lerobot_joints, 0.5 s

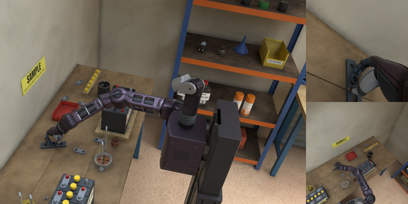R joints 87 17 -119 55 66 -44 73, 679 -120 801, 0 1 -100, 98 -22 0, 34, tips 13 16 105, 20 63 105, 5 63 105, -9 34 56, -18 33 50. Torso joints 607. Base. Camera 146 1002 2011, 4 -80 -59, -98 -15 13
{"j1.pos": 87.1, "j2.pos": 16.8, "j3.pos": -119.4, "j4.pos": 55.5, "j5.pos": 66.2, "j6.pos": -44.4, "j7.pos": 72.6, "grip.pos": 43, "thumb_x.pos": 12.7, "thumb_y.pos": 15.9, "thumb_z.pos": 104.6, "index_x.pos": 20.2, "index_y.pos": 62.7, "index_z.pos": 105.4, "middle_x.pos": 5.3, "middle_y.pos": 62.9, "middle_z.pos": 105.3, "ring_x.pos": -8.6, "ring_y.pos": 34.1, "ring_z.pos": 55.7, "little_x.pos": -17.9, "little_y.pos": 33.1, "little_z.pos": 49.8, "t1.pos": 606.7, "forward.pos": 0.0, "left.pos": 0.0, "turn_left.pos": 0.0}

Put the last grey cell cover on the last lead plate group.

{"j1.pos": 86.9, "j2.pos": 16.7, "j3.pos": -119.4, "j4.pos": 55.4, "j5.pos": 65.9, "j6.pos": -44.3, "j7.pos": 72.8, "grip.pos": 5, "thumb_x.pos": 12.7, "thumb_y.pos": 28.0, "thumb_z.pos": 104.5, "index_x.pos": 20.2, "index_y.pos": 50.6, "index_z.pos": 105.4, "middle_x.pos": 5.3, "middle_y.pos": 50.9, "middle_z.pos": 105.2, "ring_x.pos": -8.7, "ring_y.pos": 34.0, "ring_z.pos": 55.4, "little_x.pos": -17.6, "little_y.pos": 33.2, "little_z.pos": 49.8, "t1.pos": 606.7, "forward.pos": 0.0, "left.pos": -0.1, "turn_left.pos": 0.0}
